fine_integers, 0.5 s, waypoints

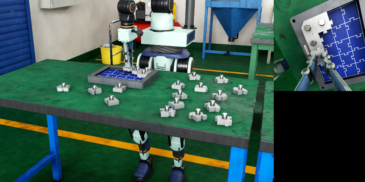R 380 -58 69, -9 -1 -100, 99 -8 -9, 17. Base. Camera 1852 590 480, -87 -36 -33, -38 93 0
37984,-5751,6856,-22679,-20893,1080,1688,0,0,0

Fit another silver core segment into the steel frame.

37585,-5702,5960,-23116,-21279,160,0,25,-13,-1
